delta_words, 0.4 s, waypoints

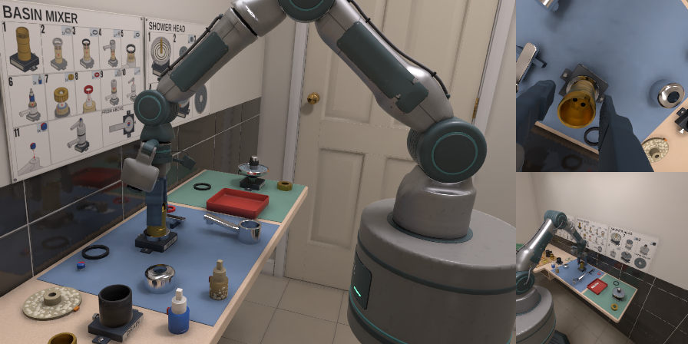R -203 397 868, 0 100 -10, 5 -10 -99, 68. Base. Camera 472, 2 30 95, 100 -7 0

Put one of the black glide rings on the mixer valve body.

R right 5 up 66 away 41 tipleft 1 B500500500
